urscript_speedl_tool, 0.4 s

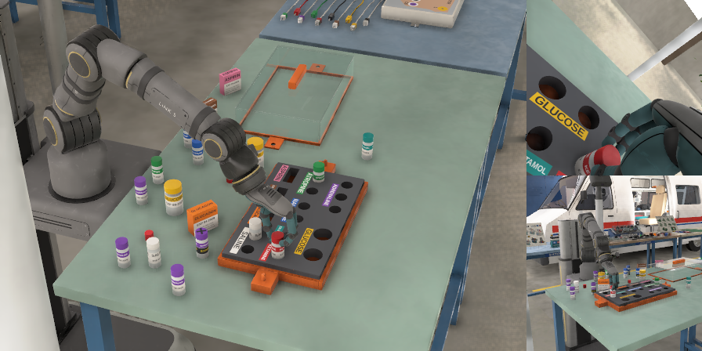R 21 1046 1281, 0 100 -3, 87 -1 -50, 17, tips 13 23 104, 18 53 105, 3 53 105. Camera 1120, 0 58 82, 100 1 0

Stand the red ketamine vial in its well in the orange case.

speedl(in_tool([0.001, -0.001, 0.021, 0.00, 0.00, 0.00]), a=5)
rq_move(250)
set_thumb([0.000, 0.000, 0.000])
set_index([0.000, 0.000, 0.000])
set_middle([0.000, 0.000, 0.000])
